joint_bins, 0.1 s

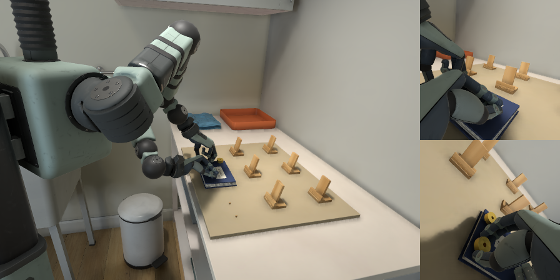R joints 121 -7 34 107 62 -3 68, 475 -152 48, 0 0 -100, 55 -84 1, 21, tips 13 23 105, 20 55 106, 5 56 106, -9 35 47. L joints 83 -19 45 95 -18 81 -6, 398 -243 57, 34 -82 -46, -94 -25 -23, 0, tips 11 -34 104, 18 -40 105, 3 -41 105, -10 -41 101. Torso joints 705. Base. Camera -233 -599 472, 79 48 -38, 53 -85 4

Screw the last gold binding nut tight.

128 128 128 128 128 128 128 78 128 126 128 128 130 128 128 130 128 128 128 128 128 128 128 128 128 128 128 0 128 128 128 128 128 128 128 128 128 128 128 128 128 128 128 128
